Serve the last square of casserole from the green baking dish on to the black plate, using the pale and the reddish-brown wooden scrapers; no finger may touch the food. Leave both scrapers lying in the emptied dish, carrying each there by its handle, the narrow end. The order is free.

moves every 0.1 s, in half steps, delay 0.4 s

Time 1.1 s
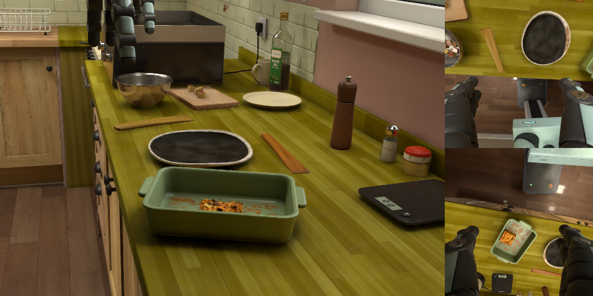C519 R459532468500600500461500592152t500408677i515590678m485590678e386462417 L451538592500600500539500408152t500592677i515409678m485409678e363472580

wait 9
L502502499
Rt500504500i500497500m500497500 L510508501499504498500t500496500i500504500m500504500
Rt500507500i500493500m500493500 L523516501499508494500t500493500i500508500m500508500
Rt500509500i500490500m500490500 L543532503496514489500t500490500i500510500m500510500
Rt500510500i500490500m500490500 L562548504495520482500t500490500i500510500m500510500
Rt500509500i500490500m500490500 L577558507494526478500t500491500i500510500m500510500
Rt500507499i500490499m500490499 L585562507493528476500t500493500i500510500m500510500
Rt500506499i500490499m500490499 L589562507494530473500t500494500i500510500m500510500
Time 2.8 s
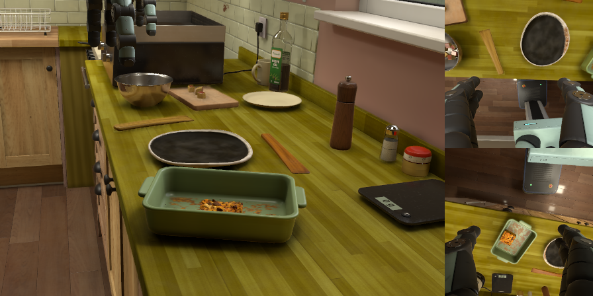C519 R459532468500600500461500592151t500413677i515586679m485586679e386462417 L453540592502600500536499407151t500588677i515414678m485414678e364472580

Rt500506500i500490500m500490500 L591560506498530471500t500494500i500510500m500510500
Rt500507500i500490500m500490500 L592558508498530469500t500493500i500511500m500511500
Rt500508500i500489500m500489500 L593558510498530469500t500493500i500511500m500511500
Rt500508500i500489500m500489500 L595556510500530468500t500492500i500510500m500510500
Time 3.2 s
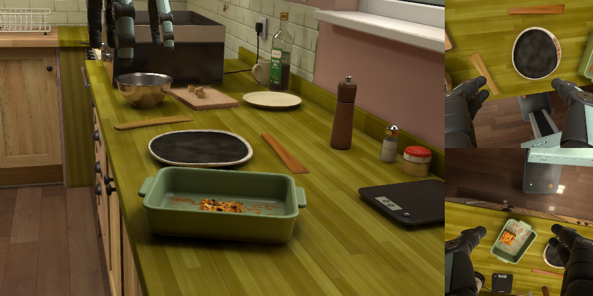C519 R459532468500600500461500592126t500424677i515572678m485572678e386462417 L469551593514599494519491402126t500576677i515427678m485427678e371478584

Rt500509500i500489500m500489500 L595554510502530467500t500492500i500504500m500504500
Rt500509500i500489497m500489497 L595552510504530466500t500491500i500504500m500504500
Rt500509500i500488492m500488492 L596550512504530463500t500492500
Rt500509500i500489488m500489488 L598550511506530462500t500498500i500506500m500506500
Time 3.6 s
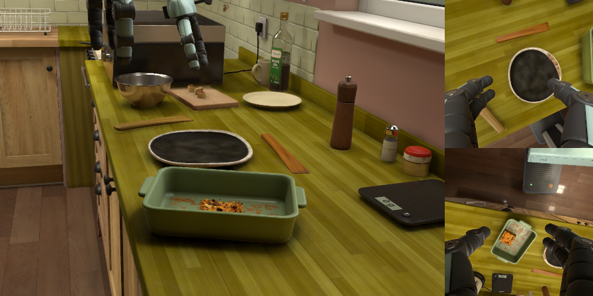C519 R459532468500600500461500592108t500431677i515561678m485561678e386462417 L486562594529595488497488401107t500569677i515439678m485439678e380488590

Rt500508500i500490486m500490486 L595550513508528461500t500503500i500501500m500501500
Rt500509495i500490490m500490490 L586550509507522468500t500500499
Rt500510490i500496495m500496495 L571552504506516474500i500501500m500501500
Rt500511485i500497498m500497498 L557556495505510484500t500489499i500508499m500508499
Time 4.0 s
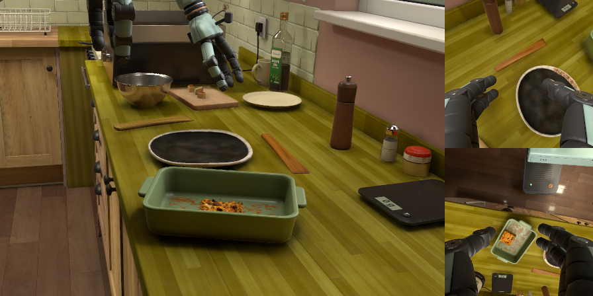C519 R459532468500600500461500592079t500444677i515544674m485544674e386462417 L510575596548585479469494405088t500557677i515447678m485447678e389503597

Rt500510487 L543558492502504492500t500499500i500499500m500499500
Rt500508494 L534554488t500499500
Rt500501504i500496499m500496499 L527550491t500502500
Rt500495505i500499500m500499500 L519536494
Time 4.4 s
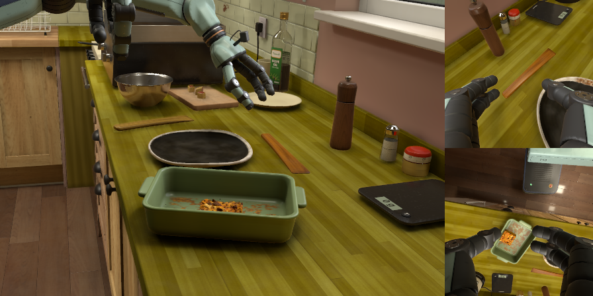C519 R459532468500600500461500592054t500456672i515532661m485532661e386462417 L528586597561574473453507412086t500557676i515448678m485448678e398523600

Rt500499497 L513524495
Rt500504495 L507510496
Rt500504496i500498499m500498499
Rt500506497i500494498m500494498
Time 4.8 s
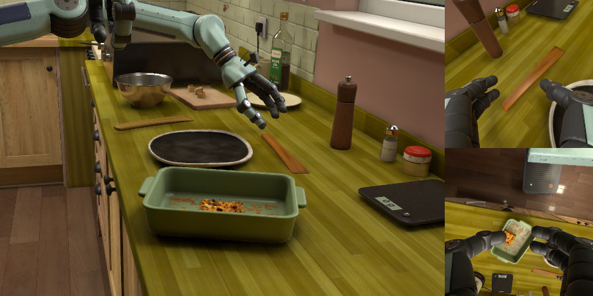C519 R459532468500600500461500592042t500466662i515530660m485530660e386462417 L536597595563572473452509413083t500554676i515448678m485448678e406536595

Rt500500499i500501500m500501500
Rt500501500i500503501m500503501
Rt500499500 L502504499
L503512498
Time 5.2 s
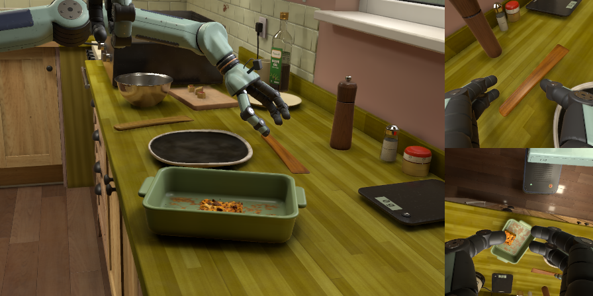C519 R459532468500600500461500592041t500467659i515530660m485530660e386462417 L538600594564572473452510413083t500554676i515448678m485448678e407540593

L505520497
L505526497500502500500
L503526498
L502528499
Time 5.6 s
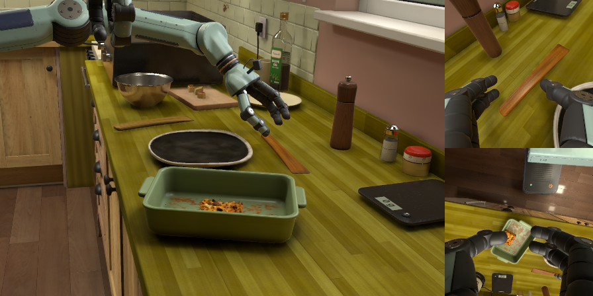C519 R459532468500600500461500592039t500468658i515530660m485530660e386462417 L538601594564572473452510413083t500554676i515448678m485448678e408540593

L503522501
L500518500
L500516500
L500512500
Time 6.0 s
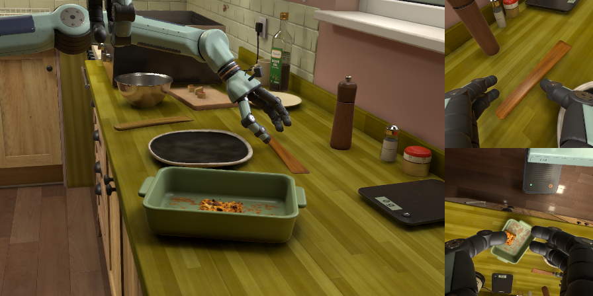C519 R459532468500600500461500592040t500468658i515530660m485530660e386462417 L539606593563572472451509413084t500554676i515448678m485448678e409545591

L500510500
L500512500500500500500
hold
Lt500500501m500499500
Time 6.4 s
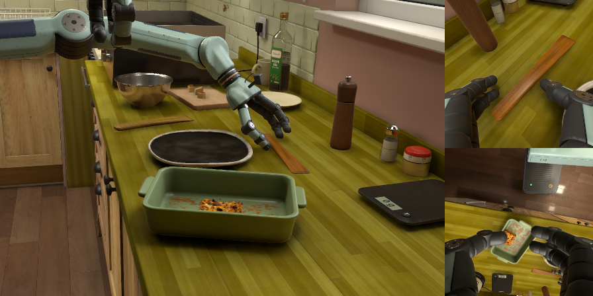C519 R459532468500600500461500592040t500468658i515530660m485530660e386462417 L539610593563572472451510413084t500554676i515448678m485448678e409548591

hold
hold
L501512497501496502500
L502510496501490502500t500501500m500499500
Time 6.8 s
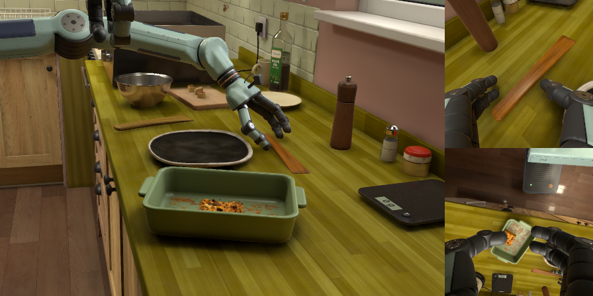C519 R458532468500600500461500592040t500468658i515530660m485530660e386461417 L539610593564572472451510413084t500554676i515448678m485448678e409548592

L502508496500480500500e488464516
L502506496500472500500e487450510
L503506498501466502500
L504504500501464502500
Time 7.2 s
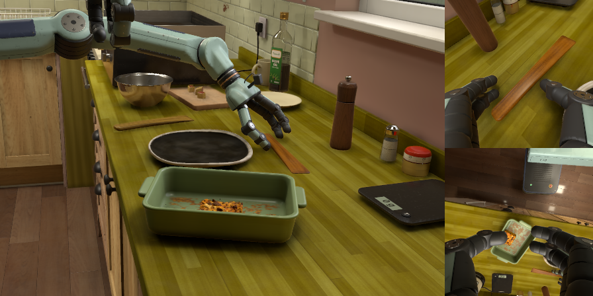C519 R458532468500600500461500592040t500468658i515530660m485530660e386462417 L539610593564572472452509413084t500553677i515448678m485447678e409547592

L506506506501462502500
L504506511500462500500m500501500
L504506511500462500500
L502504512501466502500t500498500i500501500m500502500
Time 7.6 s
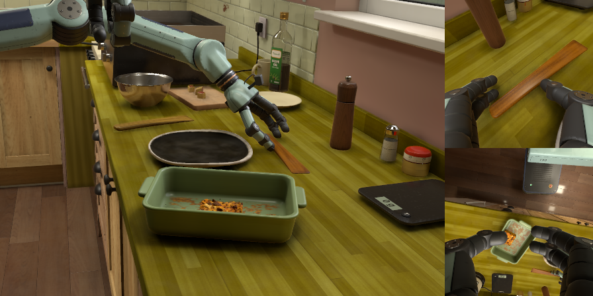C519 R458532468500600500461500592040t500468658i515530660m485530660e386462417 L540610593568572484468509406085t500554677i515448678m485447678e407538593

L499504510503478501500t500497500i500502500m500502500
L494504510502492499500t500493499i500505499m500505500
L488506511502510499500t500489499i500508499m500508500
L485506511503524498500t500488499i500509499m500508500
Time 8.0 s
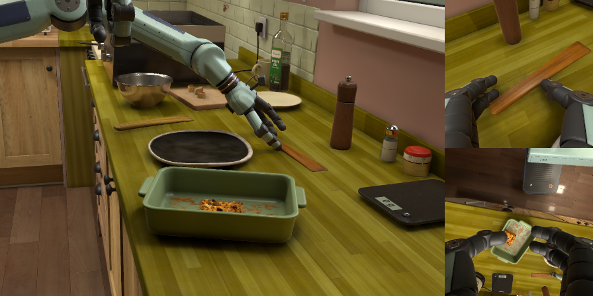C519 R459532468500600500461500592040t500468658i515530660m485530660e386462417 L541610595570572502494509401085t500555677i515448678m485448678e410530583

L484506509503532498500t500490500i500509500m500509500
L484504509502534496500t500500501i500500501m500501501
L486504512502532496500t500500501i500501501m500503500
L488504511504532495500t500499500i500501500
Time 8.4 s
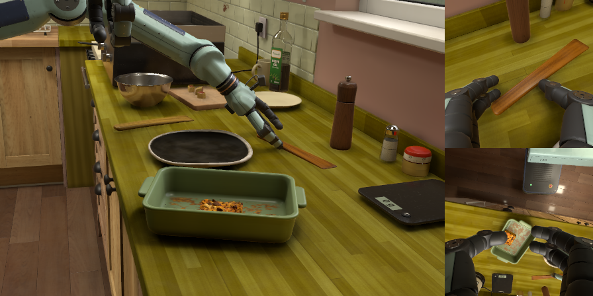C519 R459532468500600500461500592040t500468658i515530660m485530660e386462417 L540610597570571507500510401074t500548676i515452678m485452678e410527580

L488506511502530496500t500500501i500502500
L489506513502528495500t500499500
L492506514502526495500t500496500i500504500m500504500
L493506513502526495500i500505500m500505500
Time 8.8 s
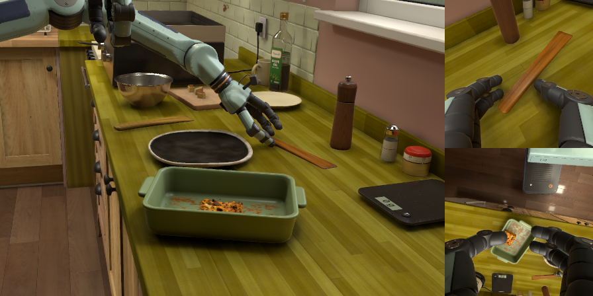C519 R459532468500600500461500592040t500468658i515530660m485530660e386462417 L537610599572569493478513403062t500542676i515458678m485457678e404531595

L493506513502524495500i500505500m500505500
L495506512503522494500t500497500i500505500m500506500
L497506511503520494500t500496500i500505500
L497506511503516494500i500505500m500505500
